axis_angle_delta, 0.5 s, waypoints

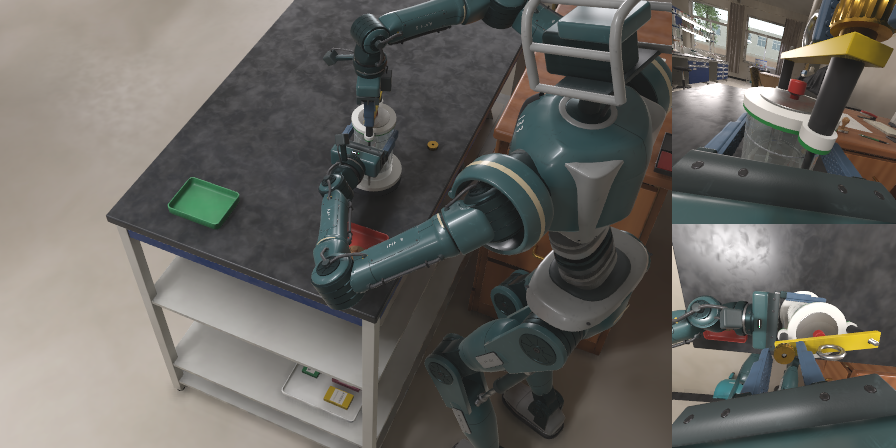R 457 105 252, 0 -1 -100, 61 -79 0, 34. L 490 52 149, 32 -95 2, -95 -32 0, 89. Base. Camera -422 1081 1415, 47 -46 -76, -72 -69 -3

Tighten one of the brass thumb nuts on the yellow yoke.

right position: 0.0 0.0 0.0; rotation: 0.00 0.02 -1.00 7.4; gripper: 1.6
left position: 0.0 0.0 -0.1; rotation: 0.88 0.41 -0.23 0.2; gripper: 8.0
base: 0.0 0.0 0.0
